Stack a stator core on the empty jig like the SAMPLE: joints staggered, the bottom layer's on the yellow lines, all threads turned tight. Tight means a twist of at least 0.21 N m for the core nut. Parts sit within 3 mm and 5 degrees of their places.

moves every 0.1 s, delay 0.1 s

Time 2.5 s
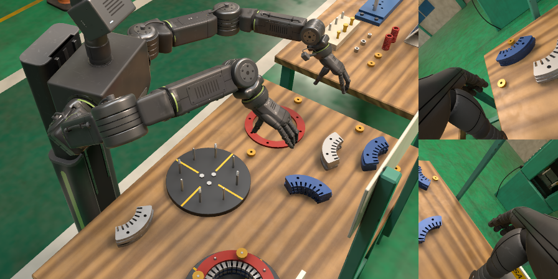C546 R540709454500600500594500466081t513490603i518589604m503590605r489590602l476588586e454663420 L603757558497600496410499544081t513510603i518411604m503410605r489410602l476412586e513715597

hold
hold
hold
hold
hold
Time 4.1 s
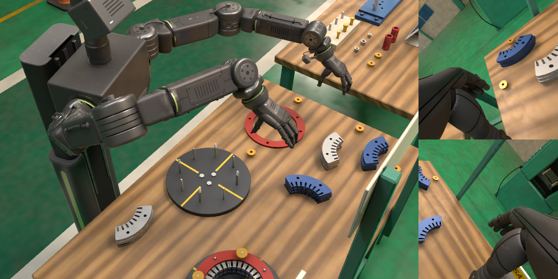C546 R540709454500600500594500466081t513490603i518589604m503590605r489590602l476588586e454663420 L604759557500600500411500546071t513503605i518420606m503418605r490418602l476418589e514715596

L498545500t500499500i500501500m500502500r500502500l501504502
L498538500t500494500i500503500r500504500
L498527500t501483499i500509500m500506500l500502501
L498515499t500500499i500501500m500503500
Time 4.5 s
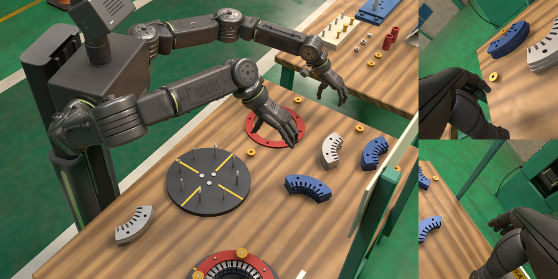C546 R540709454500600500594500466081t513490603i518589604m503590605r489590602l476588586e454663420 L604773557500600500411500546060t513496605i518424605m503422605r490423602l477423591e514721595

Lt500506500
Lt499509500
hold
hold
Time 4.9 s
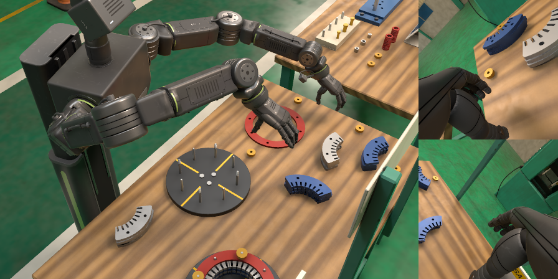C546 R540709454500600500594500466081t513490603i518589604m503590605r489590602l476588586e454663420 L603777557500600500411500546057t513495605i518426606m503425605r490425602l477423591e514723595

B501500499
B507499496
B518496488
B530494480
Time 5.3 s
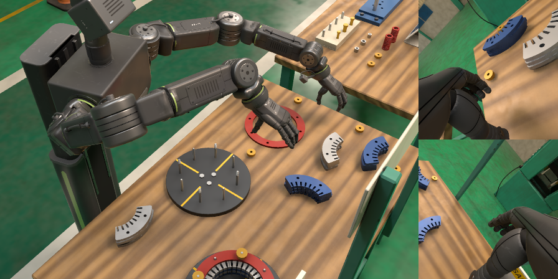C546 R541709453500600500594500465081t513490603i518589604m503590605r489590602l476588586e455663419 L605776555500600500411500546058t512496605i518425605m503425605r490425602l477423591e515723594

L502501496501500500500 B539492473
L502501497 B545490470
B546490469
B542491472
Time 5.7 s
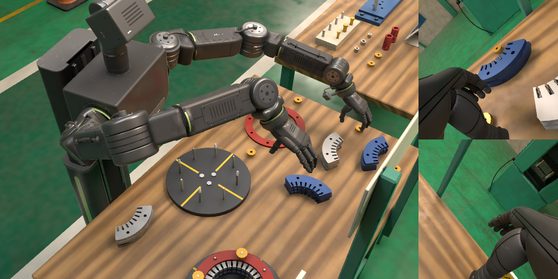C546 R551710433499600500591501458081t513490603i518589604m503590605r489590602l476588586e461664408 L623777530500600500415500553058t512496605i518425605m503425605r490425602l477423591e534723577

B534493477
B523495484
B511497492
hold
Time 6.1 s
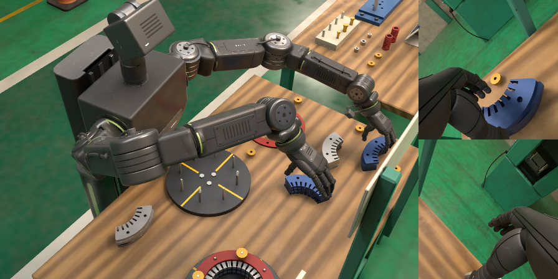C546 R557709417499600500588501453081t513490603i518589604m503590605r489590602l476588586e465663397 L634777510500600500419500558058t512496605i518425605m503425605r490425602l477423591e550722562

hold
hold
hold
hold
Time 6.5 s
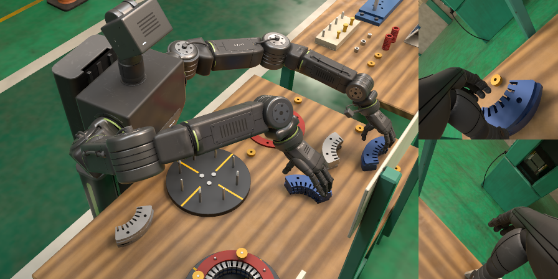C546 R555709419500600500588500453081t513490603i518589604m503590605r489590602l476588586e466663396 L633777511500600500419500558058t512496605i518425605m503425605r490425602l477423591e551722561

hold
hold
hold
hold
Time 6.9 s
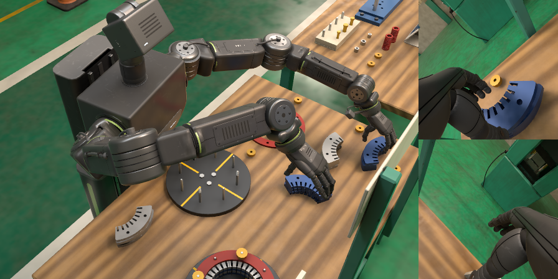C546 R556709418500600500588500453081t513490603i518589604m503590605r489590602l476588586e466663396 L634777510500600500419500558058t512496605i518425605m503425605r490425602l477423591e551723561

hold
hold
L499499499
L499499499
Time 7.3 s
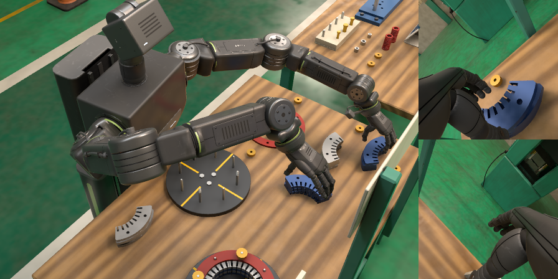C546 R556709418500600500588500453081t513490603i518589604m503590605r489590602l476588586e466663396 L634777510500600500419500558058t512496605i518425605m503425605r490425602l477423591e551723561

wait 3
L497501501500499500500
L496505501
L496510501
L497514500
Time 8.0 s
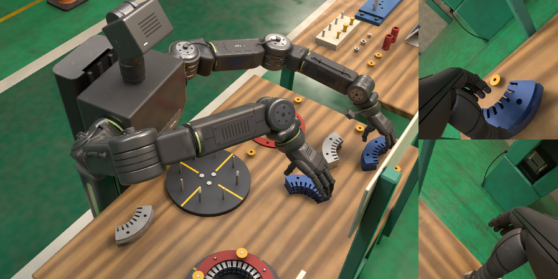C546 R556709418500600500588500453081t513490603i518589604m503590605r489590602l476588586e466663396 L634777510500600500418500558058t512496605i518425605m503425605r490425602l477423591e551723561

L498514500
L498511500
L498506500
hold
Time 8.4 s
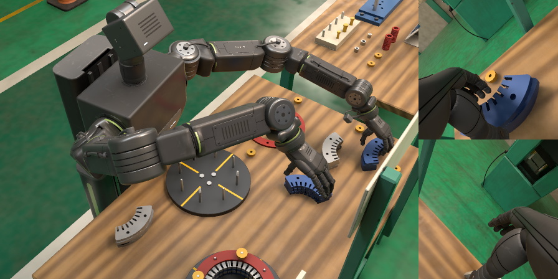C546 R556709418500600500588500453081t513490603i518589604m503590605r489590602l476588586e466663396 L633782510500600500418500558058t512496605i518425605m503425605r490425602l477423591e551725560

hold
hold
Lt500495500i500504500m500505500r500505500l500505501
hold
Li500504500m500505500r500505500l500505500
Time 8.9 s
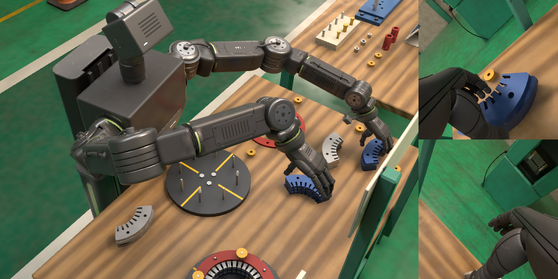C546 R556709418500600500588500453081t513490603i518589604m503590605r489590602l476588586e466663396 L633783510500600500418500558056t513495605i518426605m503426605r490426602l477425592e551725560

Lt500496500i500504500m500505500r500505500l500503500
Lt500496500i500505500m500505500r500505500l500504500
Lt500496500i500505500m500505500r500499500l500504500
Lt500501500i500505500m500505500r500499500
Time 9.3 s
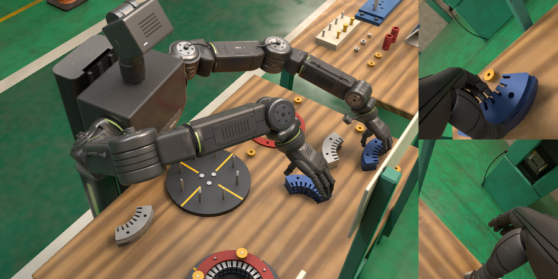C546 R556709418500600500588500453081t513490603i518589604m503590605r489590602l476588586e466663396 L633783510500600500418500558045t513490605i518432605m504433605r490431602l477431592e551725560

Li500505500m500500499l500504500
Lt500490499i500504499m500502499r500501500l500504500
Lt501477497i500507499m500504499r500503500
Lt502470493i500512497m500507498r500504500
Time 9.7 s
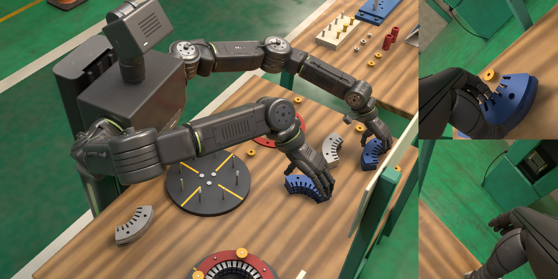C546 R556709418500600500588500453081t513490603i518589604m503590605r489590602l476588586e466663396 L633783510500600500418500558043t513490605i518435605m504435605r490431602l477437592e551725560

Lm500508498
L495495498500498500500t502472493i500515497m500510498r500504499l500502500
L488488495500495500500t501473493i500516497
L474475490500488500500m500511498
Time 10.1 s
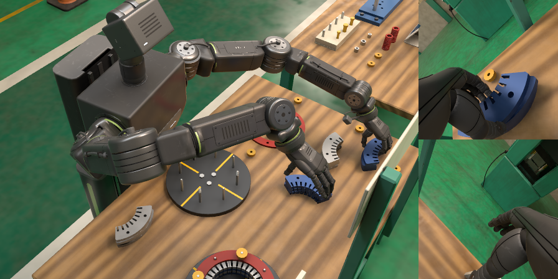C546 R556709418500600500588500453081t513490603i518589604m503590605r489590602l476588586e466663396 L633783510500600500418500557041t513488605i518435605m503434605r490432602l477439592e550725560

L456459484500480500500
L440451478500472500500
L428453474500465500500
L424465473500462499500
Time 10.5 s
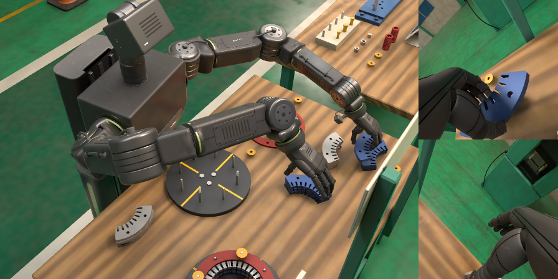C546 R556709418500600500588500453081t513490603i518589604m503590605r489590602l476588586e466663396 L619772505499600501407499537040t513488605i518435605m503435606r490432602l477439592e548719569

L425478473499462499500e504487494
Re502502500 L428489472499465499500e511468478
L433495473499468500500e514442462
L437497477500469501500e511421449
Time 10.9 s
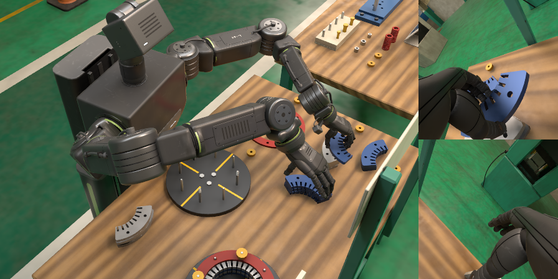C546 R556709418499600500588500453081t513490603i518589604m503590605r489590602l476588586e466664396 L598765497500600499400500502040t513488605i518435605m503435606r490433602l477439592e548714569

L437498480501468501500e505413433
L433497481502465501500e496415417
L428496479502461500500e488427407
L424496477502459500500e479441401
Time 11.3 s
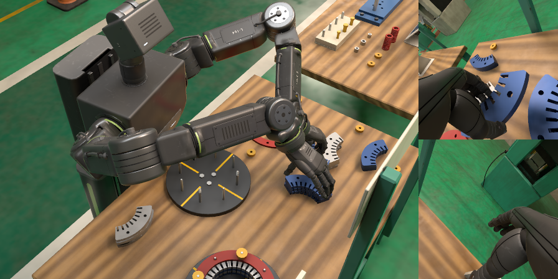C546 R556709418500600500588500453081t513490603i518589604m503590605r489590602l476588586e466664396 L578766489499600498405499468040t513488605i518435605m503435606r490433602l477439592e551690551

L421497475502459500500e470453401
L419498473502459500500e459460403
L418498472502459500500e447465407
L418498471501459500500e425464407
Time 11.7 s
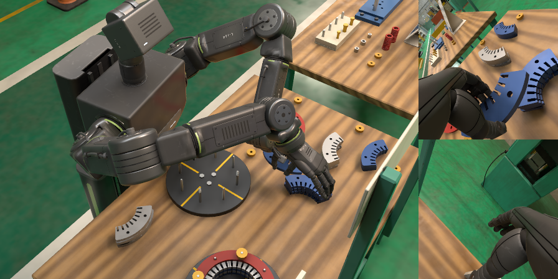C546 R556709418500600500588500453081t513490603i518589604m503590605r489590602l476588586e466663396 L553765481500600499428499430040t513488605i518435605m503434606r490433602l477439592e542672520

L420498472501460501500e410469414
L438498478500469500500e422479436
L462499486499481500500t500473493m500511496e451491464
hold
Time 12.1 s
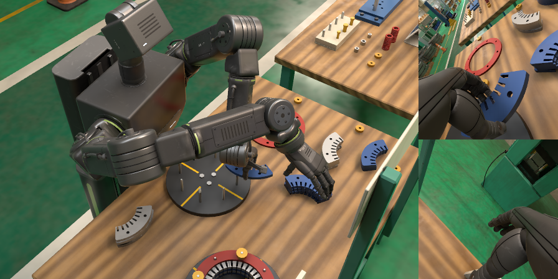C546 R556709417500600500588500453081t513490603i518589604m503590605r489590602l476588586e466663396 L528765472501600501464501407040t513488605i518435605m503434606r490433602l477439592e517661493

hold
hold
L499498500
hold
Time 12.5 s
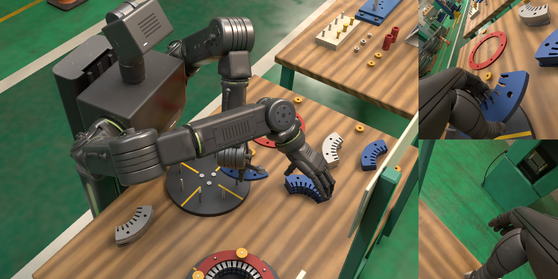C546 R556709418500600500588500453081t513490603i518589604m503590605r489590602l476588586e466664396 L525765471500600500471500404040t513488605i518435605m503435605r490433602l477439592e512660490

hold
hold
hold
hold
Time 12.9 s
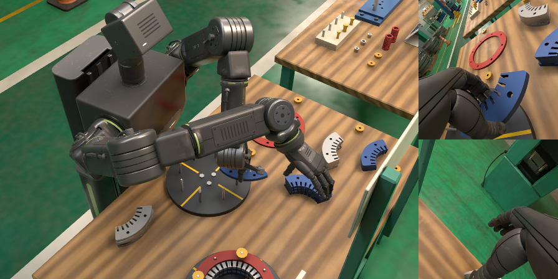C546 R556709417500600500588500453081t513490603i518589604m503590605r489590602l476588586e466663396 L524765470500600500471500404040t513488605i518435605m503435605r490433602l477439592e512660490

hold
hold
L500499503
hold
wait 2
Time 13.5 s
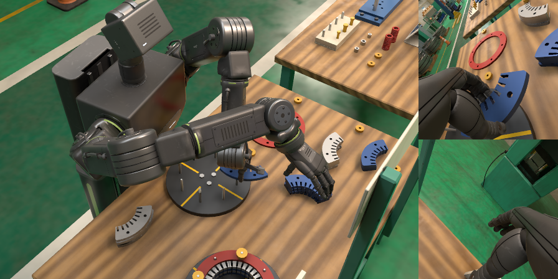C546 R556709417500600500588500453081t513490603i518589604m503590605r489590602l476588586e466663396 L525765471500600500471500404040t513488605i518435605m503435605r490433602l477439592e512660490

hold
L499489501
L499479501e504492513
L499471501e506489519
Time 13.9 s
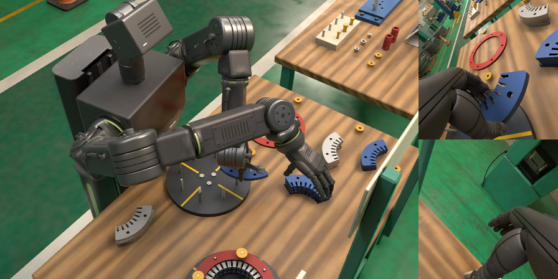C546 R556709417500600500588500453081t513490603i518589604m503590605r489590602l476588586e466663396 L525765471500600500471500404040t513488605i518435605m503435605r490433602l477439592e512660490

L499470501e507489520
L499477501e505493515
hold
L499494501
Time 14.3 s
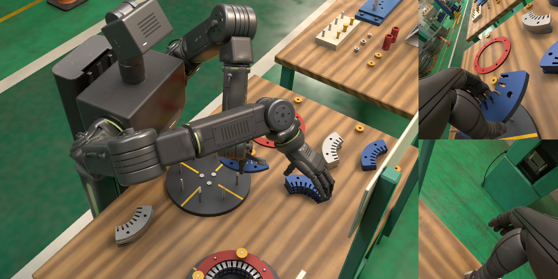C546 R556709418500600500588500453081t513490603i518589604m503590605r489590602l476588586e466663396 L525756471500600500471500404040t513488605i518435605m503435605r490433602l477439592e514656496

hold
hold
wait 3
L499498499500503500500t499473493i499516497m501512496r500502501
L500498497500508500500e505503500
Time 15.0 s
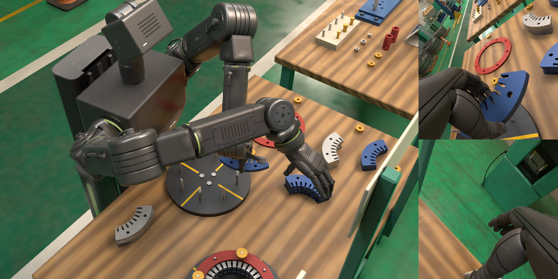C546 R556709418500600500588500453081t513490603i518589604m503590605r489590602l476588586e466664396 L525755471500600500471500404040t513488605i518435605m503435605r490433602l477439592e514656497

L500498493501518500500e511506502
L500499489501528500500e519510504
L500499485500536500500e525514507
L500499483500542500500t502473493i500515497r500503500e531518510
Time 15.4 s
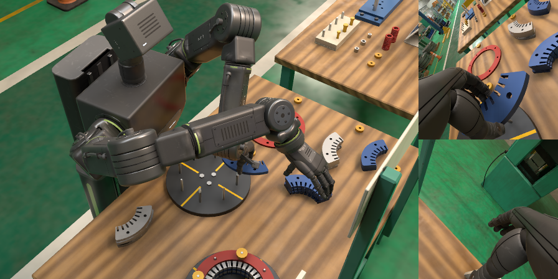C546 R556709418500600500588500453081t513490603i518589604m503590605r489590602l476588586e466664396 L525755469500600501456501410040t511488604i517435605m504435605r489433603l477439592e516657498

L500498481499544500500e528516510
L500498481499545500500
L500499480499546500500
L500503481500546500500
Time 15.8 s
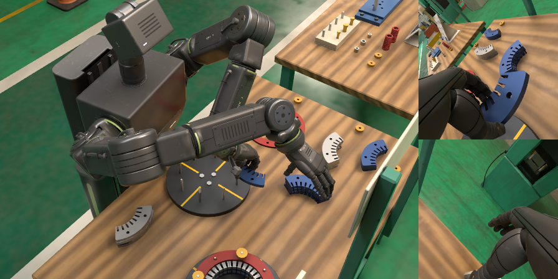C546 R556709418500600500588500453081t513490603i518589604m503590605r489590602l476588586e466663396 L525755462500600500416500446040t511488604i517435605m504435605r489433603l477439592e525662500

L500513482500543500500
L500524484500539500500t503472493e512516496
L499529488500531500500e514521493
L499527492500522500500e516523494
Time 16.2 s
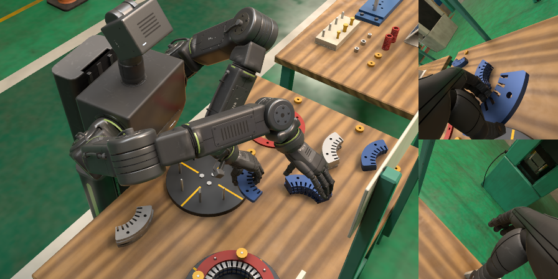C546 R556709418500600500588500453081t513490603i518589604m503590605r489590602l476588586e466663396 L526759456500600500401500485040t512488604i517435605m504435605r489433603l477439592e527663501

L499518496e512518496
L499509499500506500500
hold
hold
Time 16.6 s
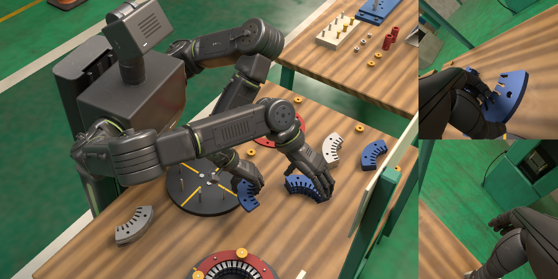C546 R556709418500600500588500453081t513490603i518589604m503590605r489590602l476588586e466664396 L526767454500600501400500505040t513488604i517435605m504435605r489434603l477439592e531670499

hold
hold
B497499501
L499498501 B487498505
B473495511
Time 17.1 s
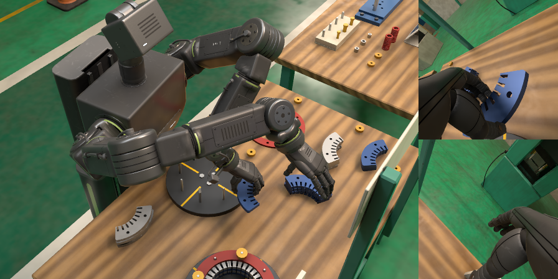C546 R556709418500600500588500453081t513490603i518589604m503590605r489590602l476588586e466664396 L526767454500600501400500505040t513488604i517435605m504435605r489434603l477439592e531670499

B460492517
B449490521
B441489524
B438488526
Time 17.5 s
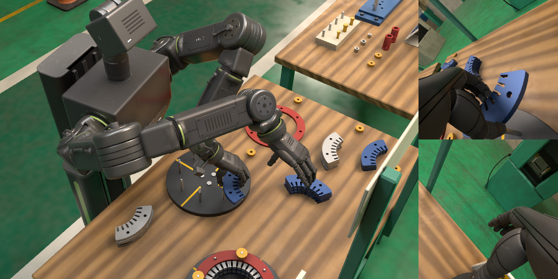C546 R545709428500600500590500457081t513490603i518589604m503590605r489590602l476588586e455663402 L513767462500600501400500501040t513488604i517435605m504435605r489434603l477439592e516669508

B438487526
B442488524
B450490521
B460492517
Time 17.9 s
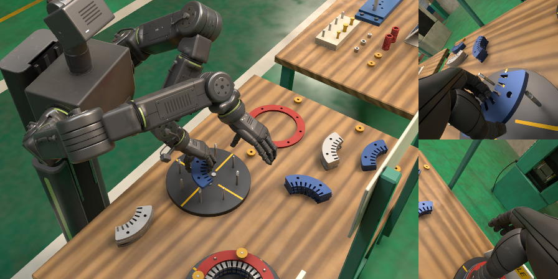C546 R524709443500600500593500463081t513490603i518589604m503590605r489590602l476588586e437664411 L489766475500600501400500494040t513488604i517435605m504435605r489434603l477439592e490670521

B473495512
B487498506
hold
hold
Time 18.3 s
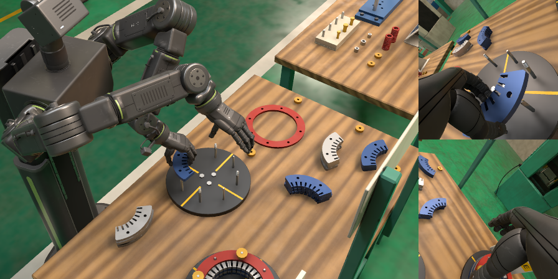C546 R513709450500600500594500467081t513490603i518589604m503590605r489590602l476588586e429664415 L478766481500600501401500490040t513488604i517435605m504435605r489434603l477439592e477670527

hold
hold
hold
hold
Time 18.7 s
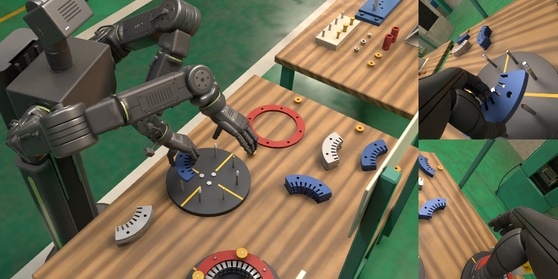C546 R515710450499600500594501467081t513490603i518589604m503590605r489590602l476588586e429664415 L479767481500600501401500490040t513488604i517435605m504435605r489434603l477439592e477670526

hold
Lm499511496r501503499
hold
hold
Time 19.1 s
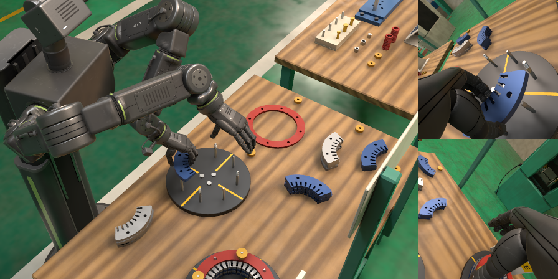C546 R514709450500600500594500467081t513490603i518589604m503590605r489590602l476588586e429664415 L479767481500600501401500490040t513488605i517435605m504435605r490434602l477439592e477670526

hold
L498500500502500500500e503505498
L498502499504500500500e504510495
L497505499506500500500e506514493
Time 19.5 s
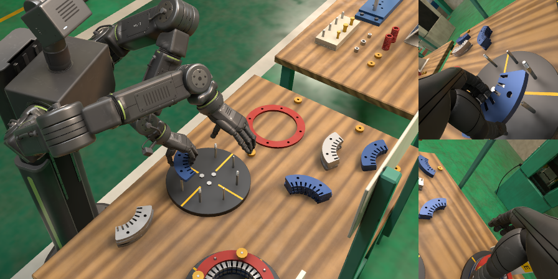C546 R514709450500600500594500467081t513490603i518589604m503590605r489590602l476588586e429664415 L478767481500600501401500490040t513488605i517435605m503435605r490435602l477439592e477670526

L497505499507500500500e506514493
L497503499
hold
hold
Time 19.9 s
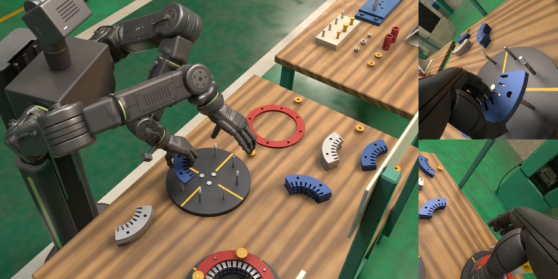C546 R514709450500600500594500467081t513490603i518589604m503590605r489590602l476588586e429664415 L478768481500600507401501490040t513488605i517435605m503435605r490435602l477439592e479674524

Lt501472493r499501500
hold
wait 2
L500499501e505506503
L500500502e506508504
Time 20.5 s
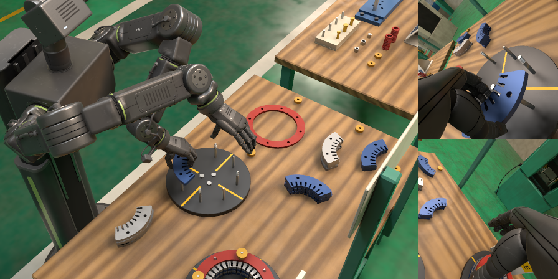C546 R514709450500600500594500467081t513490603i518589604m503590605r489590602l476588586e429664415 L478769480500600509401501490040t513488605i517435605m503435605r489435602l477439592e479674524

L500503502
L499504501
L499505501
L498506500
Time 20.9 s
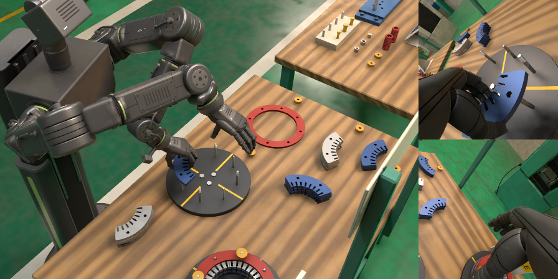C546 R514709450500600500594500467081t513490603i518589604m503590605r489590602l476588586e429664415 L478770481500600509401501490040t513488605i517435605m503435605r489435602l477439592e481677524

L499506501t500472493e505510499
L499506501e506511500
L500506501
L499506501
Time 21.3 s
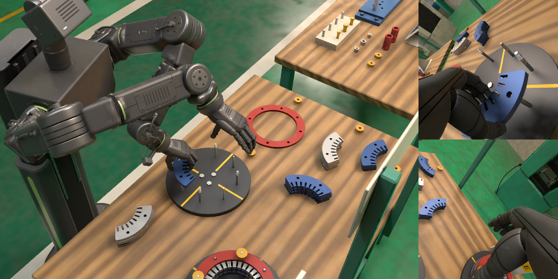C546 R514709450500600500594500467081t513490603i518589604m503590605r489590602l476588586e429664415 L478772481500600509401501490040t513488605i517435605m503435605r489434602l477439592e482679524

L499506501
L499506501
L499506501e505510500
L499507501e506512501
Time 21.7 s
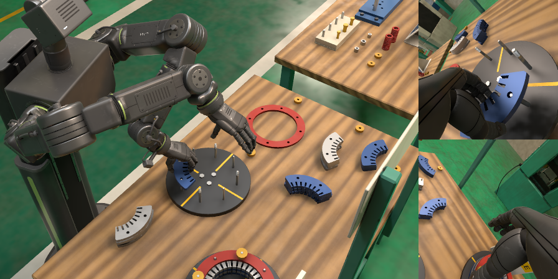C546 R514709450500600500594500467081t513490603i518589604m503590605r489590602l476588586e429664415 L478774481500600509401501490040t513488604i517435605m503435605r489434602l477439592e483681523

L499506501e505510501
L499506501
L499505501
L499505501
